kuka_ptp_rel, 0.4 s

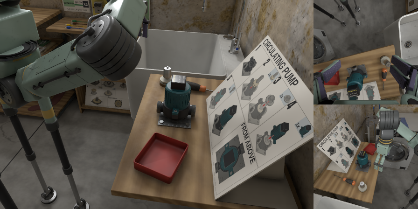R joints 8 115 -58 112 -53 107 -64, 421 300 210, 0 0 -100, 0 100 0, 120. Torso joints 602. Base. Camera 790 -364 511, -31 74 -60, 92 40 2

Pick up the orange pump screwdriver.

PTP_REL {A1 -3.25, A2 0.40, A3 -4.85, A4 -4.45, A5 -6.15, A6 0.09, A7 -4.00}
GRIP(79.3)
SET_base({forward 0.2, left 0.4, turn_left 0.01})
